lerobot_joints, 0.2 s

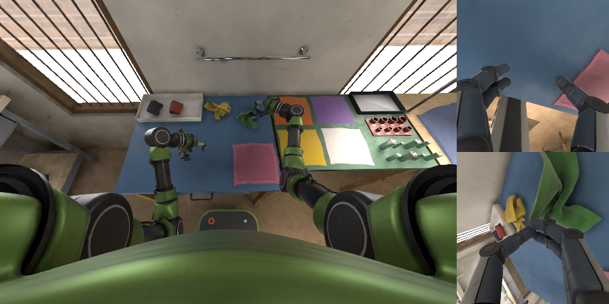R joints 11 23 71 84 -65 96, 725 -157 887, 44 58 -69, -41 -55 -73, 0, tips 0 -6 143, 12 4 145, -12 7 145. L joints 6 -5 128 46 -99 125, 434 163 893, 6 -13 -99, 41 -90 14, 66, tips 0 42 146, 12 -41 147, -12 -41 147. Torso joints 589. Base. Head 0 63. Camera 97 0 1575, 45 0 -89, 0 -100 0
{"right_j1.pos": 11.5, "right_j2.pos": 23.1, "right_j3.pos": 71.4, "right_j4.pos": 84.2, "right_j5.pos": -64.9, "right_j6.pos": 96.1, "right_grip.pos": 0, "right_thumb_x.pos": 0.0, "right_thumb_y.pos": -6.1, "right_thumb_z.pos": 142.9, "right_index_x.pos": 11.5, "right_index_y.pos": 4.3, "right_index_z.pos": 144.8, "right_middle_x.pos": -11.5, "right_middle_y.pos": 7.0, "right_middle_z.pos": 145.3, "left_j1.pos": 6.4, "left_j2.pos": -5.4, "left_j3.pos": 127.7, "left_j4.pos": 45.7, "left_j5.pos": -99.3, "left_j6.pos": 125.4, "left_grip.pos": 52, "left_thumb_x.pos": 0.0, "left_thumb_y.pos": 41.9, "left_thumb_z.pos": 145.6, "left_index_x.pos": 11.5, "left_index_y.pos": -41.4, "left_index_z.pos": 146.8, "left_middle_x.pos": -11.5, "left_middle_y.pos": -41.1, "left_middle_z.pos": 146.7, "t1.pos": 589.5, "forward.pos": 0.0, "left.pos": 0.0, "turn_left.pos": 0.0, "pan.pos": 0.0, "tilt.pos": 63.1}

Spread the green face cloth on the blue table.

{"right_j1.pos": 11.3, "right_j2.pos": 23.1, "right_j3.pos": 75.7, "right_j4.pos": 83.3, "right_j5.pos": -65.1, "right_j6.pos": 100.7, "right_grip.pos": 0, "right_thumb_x.pos": 0.0, "right_thumb_y.pos": 1.0, "right_thumb_z.pos": 139.7, "right_index_x.pos": 11.5, "right_index_y.pos": -1.0, "right_index_z.pos": 142.6, "right_middle_x.pos": -11.5, "right_middle_y.pos": 0.7, "right_middle_z.pos": 142.9, "left_j1.pos": 6.4, "left_j2.pos": -5.4, "left_j3.pos": 127.7, "left_j4.pos": 45.7, "left_j5.pos": -99.2, "left_j6.pos": 125.4, "left_grip.pos": 53, "left_thumb_x.pos": 0.0, "left_thumb_y.pos": 42.5, "left_thumb_z.pos": 145.6, "left_index_x.pos": 11.5, "left_index_y.pos": -42.1, "left_index_z.pos": 146.8, "left_middle_x.pos": -11.5, "left_middle_y.pos": -41.4, "left_middle_z.pos": 146.7, "t1.pos": 589.5, "forward.pos": 0.0, "left.pos": 0.0, "turn_left.pos": 0.0, "pan.pos": 0.1, "tilt.pos": 63.0}
